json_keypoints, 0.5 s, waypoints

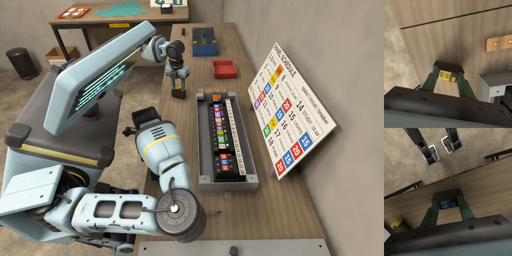R 319 -55 923, 0 1 -100, 25 97 1, 43. L 453 429 923, 0 0 -100, 85 -52 0, 43. Base. Camera 393 -580 1565, 9 73 -68, 99 -15 -2
{"right": {"points": [319.0, -56.2, 1043.2, 310.8, -85.7, 923.0, 326.3, -24.6, 923.4]}, "left": {"points": [453.7, 429.4, 1042.5, 480.3, 412.7, 922.4, 426.3, 445.5, 922.6]}, "base": [0.0, 0.0, 0.000]}

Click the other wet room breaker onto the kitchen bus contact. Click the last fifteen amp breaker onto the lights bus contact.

{"right": {"points": [335.9, -56.0, 1089.8, 326.8, -79.4, 969.6, 344.4, -30.4, 970.0]}, "left": {"points": [464.3, 418.1, 1087.4, 486.7, 404.7, 967.4, 441.3, 431.0, 967.5]}, "base": [0.0, 0.1, 0.000]}
